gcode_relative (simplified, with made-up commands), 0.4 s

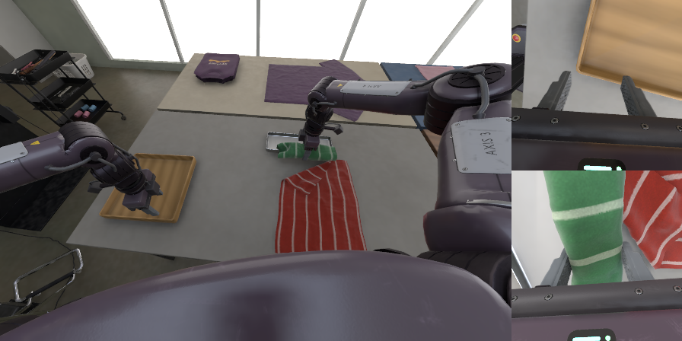R 573 -289 887, 1 0 -100, -97 24 -1, 59. L 398 288 923, 0 0 -100, 100 -1 0, 64. Base. Head -8 56. Camera 126 -10 1460, 55 -8 -83, -14 -99 0

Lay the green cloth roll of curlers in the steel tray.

T1 G91 G1 X43.2 Y-10.8 Z-21.5 A-1.1 B-4.6 C0.1 S41.0
